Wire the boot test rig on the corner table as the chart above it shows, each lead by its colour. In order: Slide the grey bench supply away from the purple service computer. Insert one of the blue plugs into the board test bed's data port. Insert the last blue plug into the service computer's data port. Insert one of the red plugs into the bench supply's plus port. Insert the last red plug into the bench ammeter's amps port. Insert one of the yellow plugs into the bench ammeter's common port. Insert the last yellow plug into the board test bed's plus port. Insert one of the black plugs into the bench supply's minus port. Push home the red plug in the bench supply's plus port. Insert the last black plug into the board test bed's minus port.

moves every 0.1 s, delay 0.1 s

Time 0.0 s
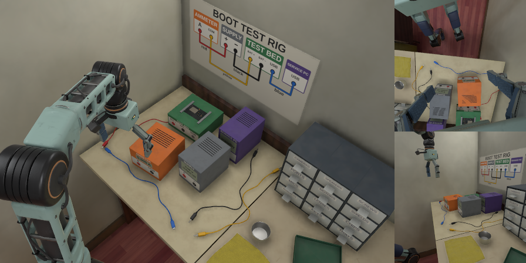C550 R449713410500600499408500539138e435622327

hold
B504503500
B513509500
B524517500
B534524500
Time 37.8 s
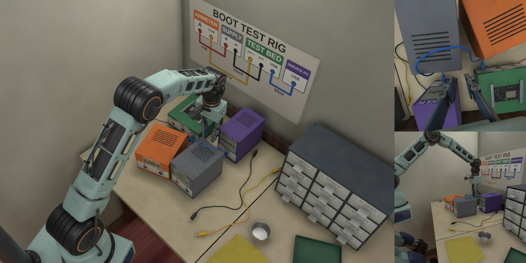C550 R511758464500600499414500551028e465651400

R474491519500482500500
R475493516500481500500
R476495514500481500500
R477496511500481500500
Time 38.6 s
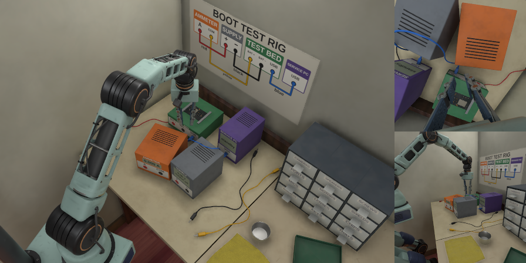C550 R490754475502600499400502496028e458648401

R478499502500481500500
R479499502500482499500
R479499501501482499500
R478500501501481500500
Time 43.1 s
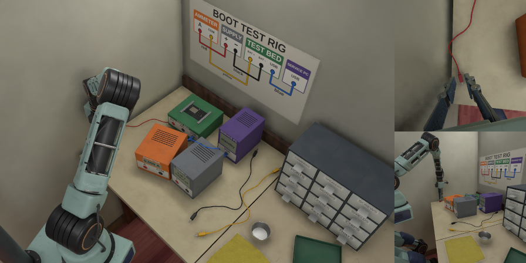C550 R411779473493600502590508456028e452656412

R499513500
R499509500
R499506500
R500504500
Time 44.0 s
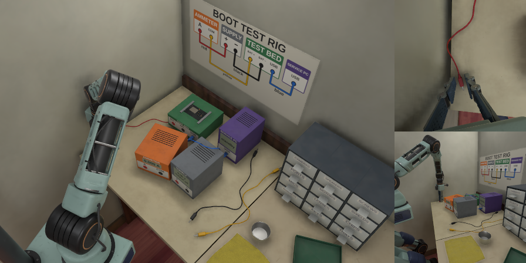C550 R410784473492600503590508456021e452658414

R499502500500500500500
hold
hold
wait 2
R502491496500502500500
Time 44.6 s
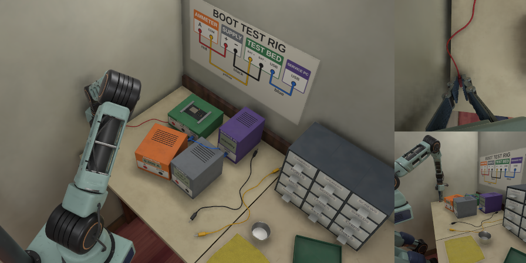C550 R410784473492600503590508456011e452658414

R503480491500505500500
R499474485500510500500
R495477480500516500500
R493483478500518500500
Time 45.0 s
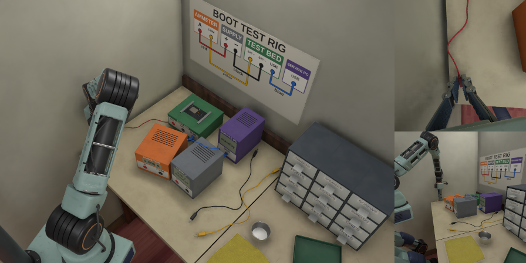C550 R410776468493600504584509446011e450648406

R493488479499518500500
R493492480499519500500
R493495480499519500500
R494497481499519500500
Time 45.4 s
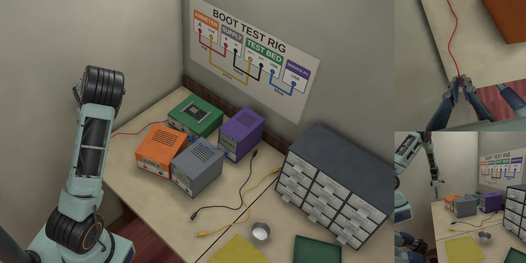C550 R407771459494600506565508424011e443640398

R495498482499518500500
R498499483499518500500
R500500484499519499500
R503500485499519499500
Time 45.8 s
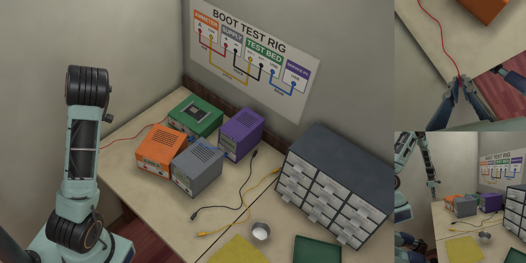C550 R405770451496600507540508409011e437636394

R505500486499518500500
R509500487499518500500
R511500488499519500500
R512500489499519500500
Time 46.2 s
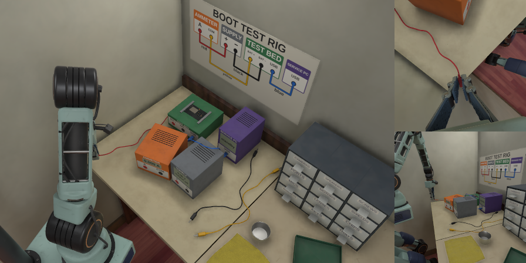C550 R408770445499600506513506401011e434633389

R513500489499519500500
R513500490499519499500
R514500490499519499500
R515500490499519500500
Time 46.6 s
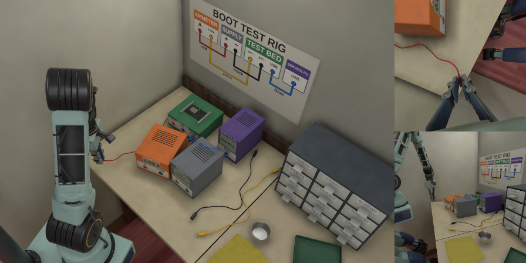C550 R414770440501600505483505402011e433631385

R516500490499518500500
R516500490499518500500
R516500491499519500500
R517500490499519500500
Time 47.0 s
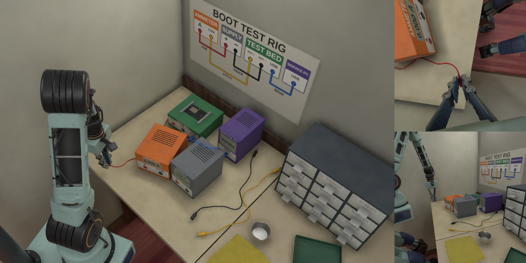C550 R421770435502600504456504410011e433629382

R516500490499518500500
R517500490499519500500
R517500491499519501500
R517500491499519501500
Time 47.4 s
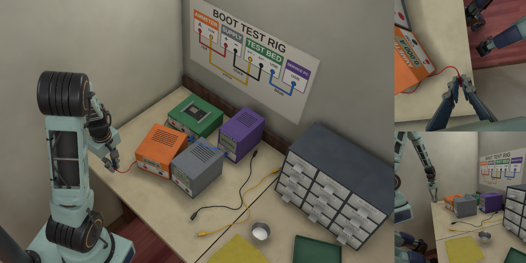C550 R428770431503600502432503427011e434628379

R517500491499518500500
R517500490499518500500
R517499490500519500500
R517499491500519500500
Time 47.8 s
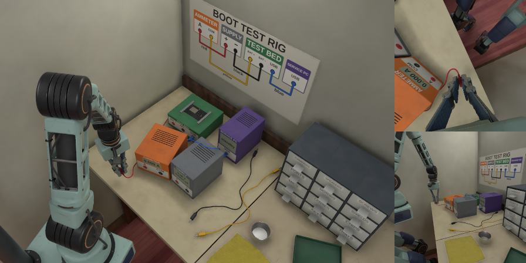C550 R435770427502600500414502449011e434627377

R517500491499519501500
R517500491499518501500
R518500490500519500500
R517500490500519500500
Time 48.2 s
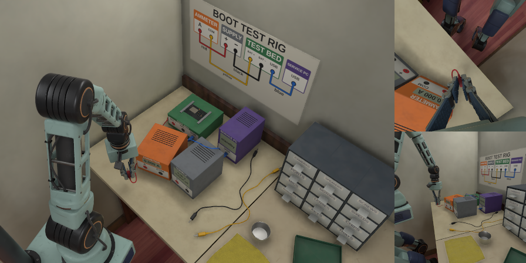C550 R442770423501600499404500472011e436627375

R518500491500519500500
R518500492499518500500
R518500491500518500500
R518501491500519500500
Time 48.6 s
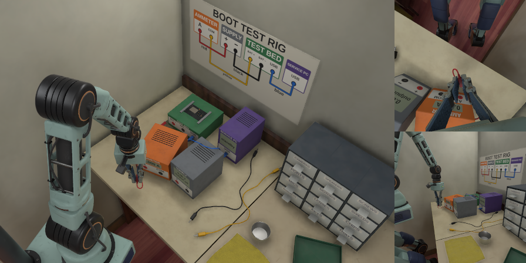C550 R451770419500600499400500504011e437626373

R518501491500519500500
R518501492500518500500
R518502491500518500500
R518503492500519500500
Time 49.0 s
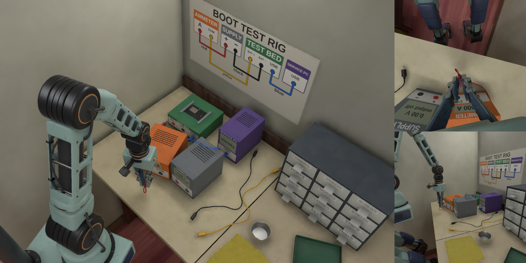C550 R458770415500600500405500533011e439626372

R519504493499519500500
R520506494499519499500
R521509495500518499500
R521512498500516499500
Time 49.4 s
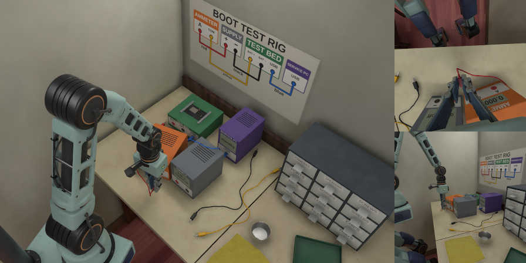C550 R466772412499600499417500556011e442627374

R521512502500513500500
R515509506500507500500
R510506507
R504503505
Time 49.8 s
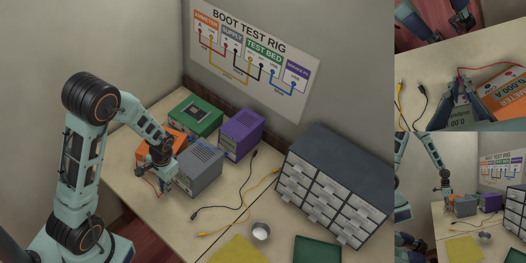C550 R475777413499600499429500571011e448631380

hold
R500500500
hold
hold
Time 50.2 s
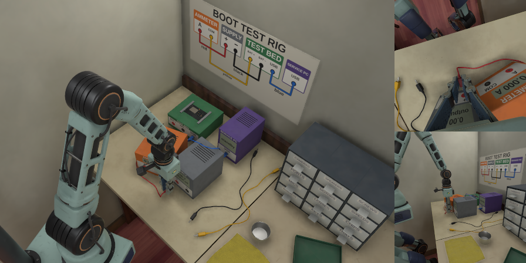C550 R475778414500600499429500570011e448631381

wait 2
R504499503
R507499505
R506499505
R504500504
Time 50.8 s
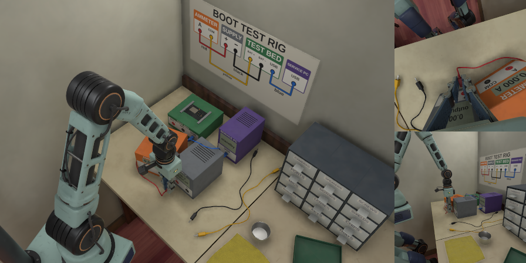C550 R477778415499600499429500570011e449632381

R504500504
R505500505
R506500507
R508500508501501499500
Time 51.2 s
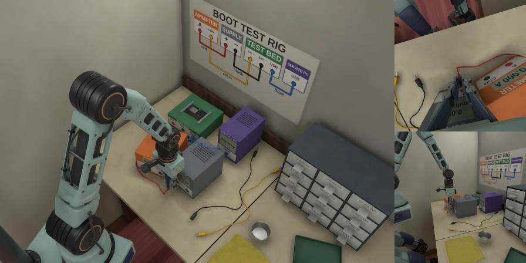C550 R479778417499600499429500570011e450633383

R507501507503500498500
R506501506504500496500
R506500506500500500500
R506498507496501504500
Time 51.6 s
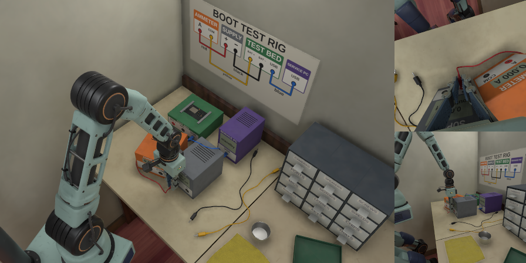C550 R480778418501600500429500570011e450633383

R505499506498503502500
R504500505503503498500
R504501504505498496500
R505501503504494496500
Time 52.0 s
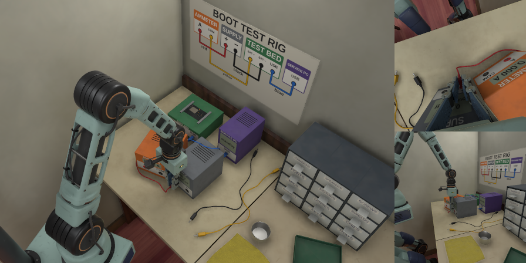C550 R480778418498600499431500572011e451633383

R504500504501497498500
R504499504499502500500
hold
hold
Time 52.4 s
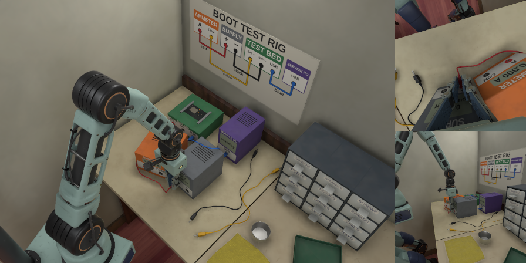C550 R480778418499600498429500570011e451634383

R504500504
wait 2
R502500502
R501500501
R500500500
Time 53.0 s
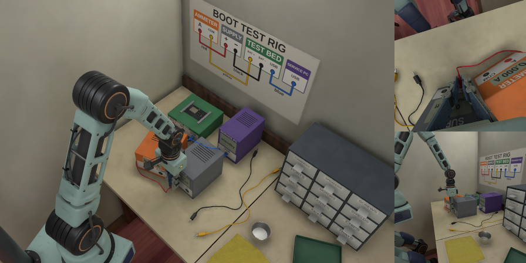C550 R480778418499600499429500570011e450633383

R499499499
hold
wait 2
R500499500
R500499500500500501517
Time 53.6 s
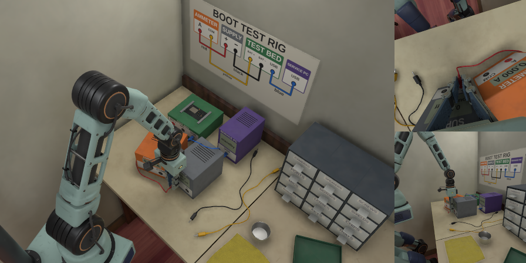C550 R480778418500600499429500571011e450633383

hold
hold
hold
hold
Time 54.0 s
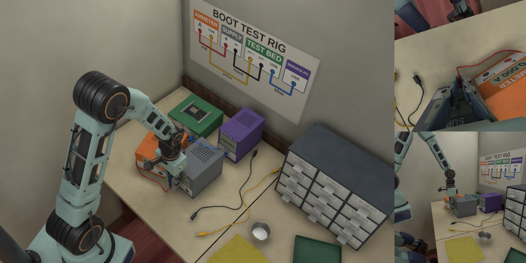C550 R480778418499600499429500571011e451633383

hold
hold
hold
hold
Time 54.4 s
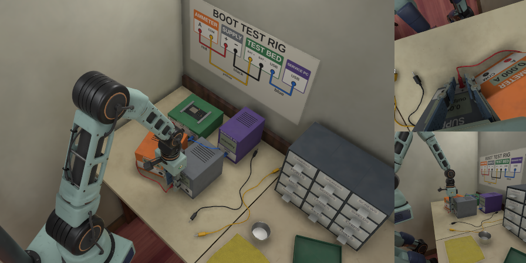C550 R480778418499600499429500571028e451633383

hold
R498490498
R494478496500498500500
R486467499500494499500
R479461506500490500500
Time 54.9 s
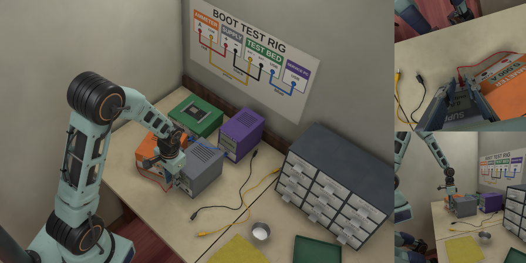C550 R478771417499600500427500569028e445629376

R477462516500489500500
R479466526500489500500
R484476538499491501500
R490485548499493501500
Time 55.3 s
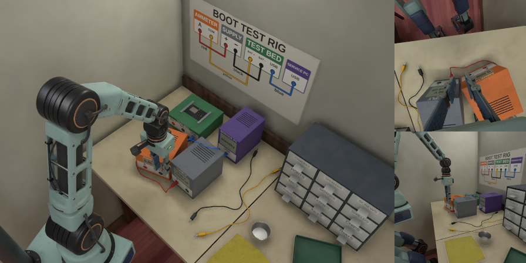C550 R469755426500600500417500556028e438626371

R495493553500495501500
R498496554500495500500
R500498555500495500500
R500500555501496500500
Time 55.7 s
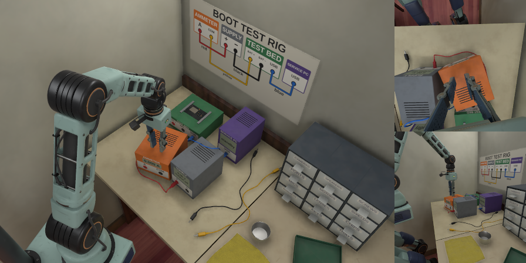C550 R468752449500600498413501549028e442632386

R501502553501497500500
R500503553501496500500
R499509552501497500500
R498516547
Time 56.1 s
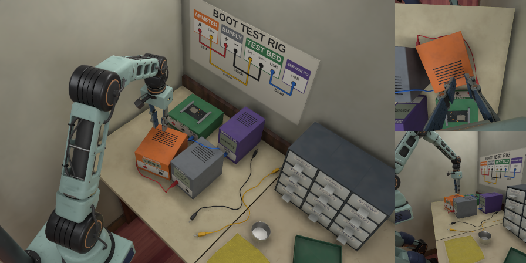C550 R468753473499600498410500544028e445644402

R495526539
R493533529501501500500
R492532520501502500500
R494527514502502500500
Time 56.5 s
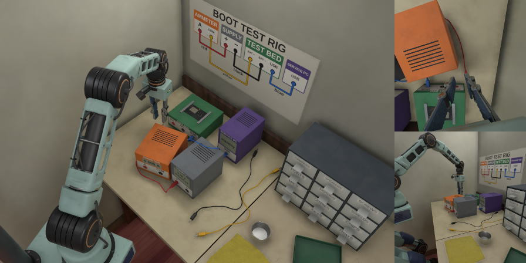C550 R465765489499600498410500544028e446657415

R495520509502502499500
R497514505
R498506502500501500500
hold
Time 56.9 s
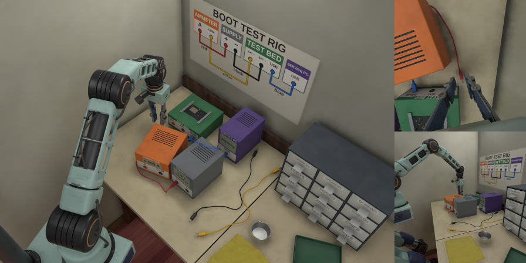C550 R463773492500600499411501546028e445661418

R500500500
hold
hold
R500510500
R500521500500501500500
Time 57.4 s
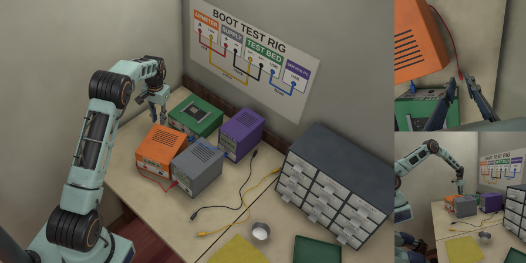C550 R463773492500600499412500547028e445661418

R500524500
R500519500
R500514500
R500510500
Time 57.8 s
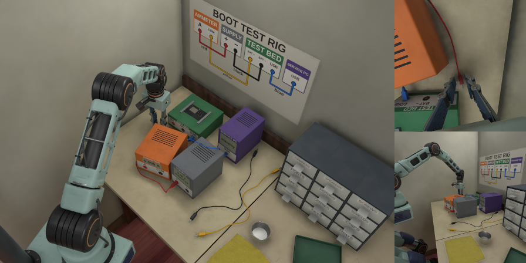C550 R463782492500600499412500548028e446666421

R500506500
R500503500
hold
R500503500500500500490
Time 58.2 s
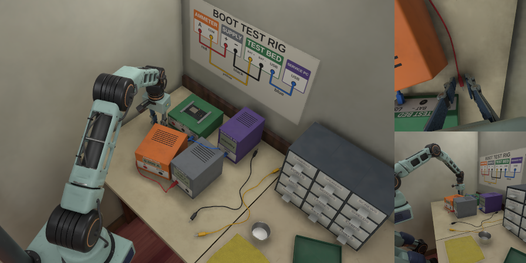C550 R463784492500600499412500548028e446666422

R500503500500500500490
R499503500500500500474
R499502500
hold
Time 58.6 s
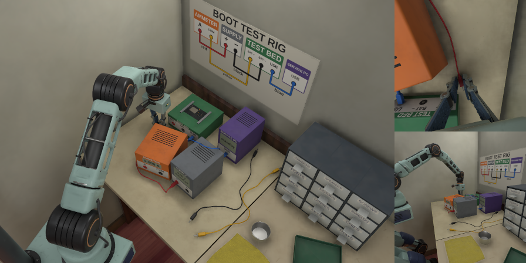C550 R463784492500600499412501548011e446666422

hold
hold
hold
R498490499
R494479497
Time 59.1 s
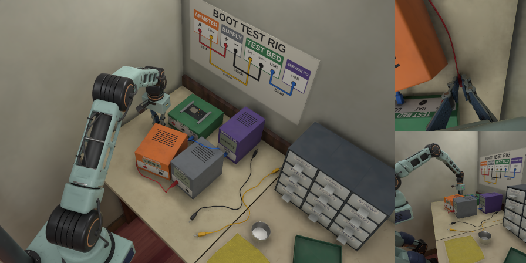C550 R463783492500600499412501548010e446665421

R482471490500498500500
R472472482
R468477471500498500500
R468485462499497501500
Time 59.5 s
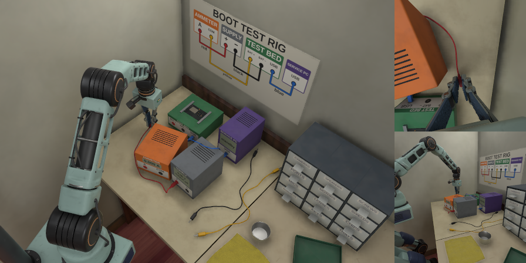C550 R452772484500600500411500545010e440652413

R471492457499497501500
R472496454499498500500
R475498451499498500500
R479500450499498500500
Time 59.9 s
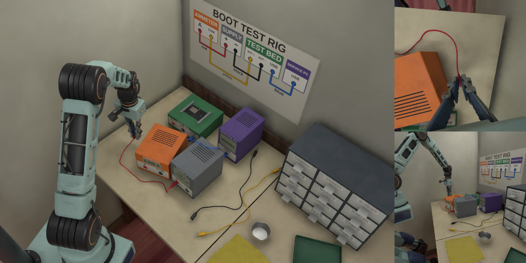C550 R440769464500600500409500542010e434640400

R484501449499498500500
R489502449
R500503450
R511505453499501501500
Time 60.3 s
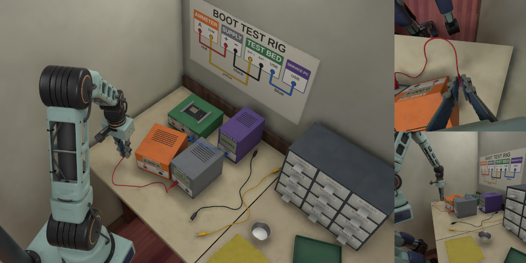C550 R436770442501600500408501540010e431631387

R519509459
R523512465499501500500
R523514477
R520514489
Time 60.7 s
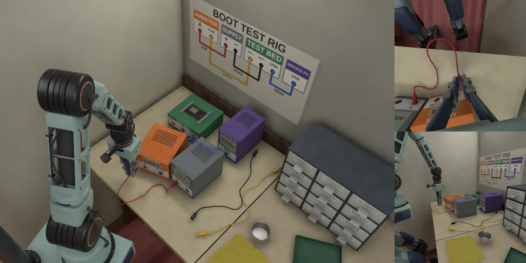C550 R444775427499600500409500542010e435630382

R513511501
R507507507
R503503506
hold
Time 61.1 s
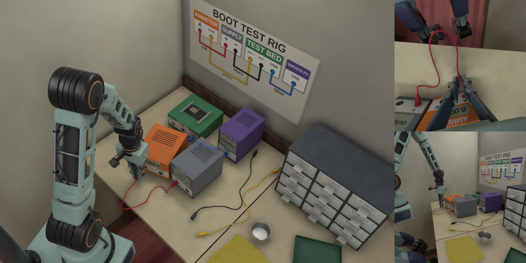C550 R448778428500600499409500542010e438632386

hold
hold
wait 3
R502499505500501500500
R504499508
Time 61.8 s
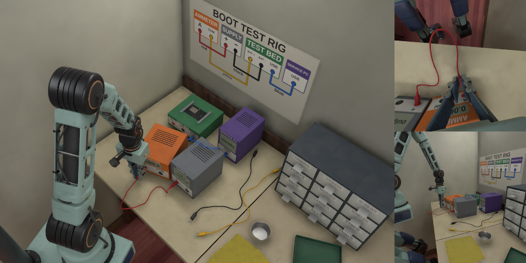C550 R448778428500600499409500542010e438632387

R504500508
R503500506
R503500505501500500500
R503500506
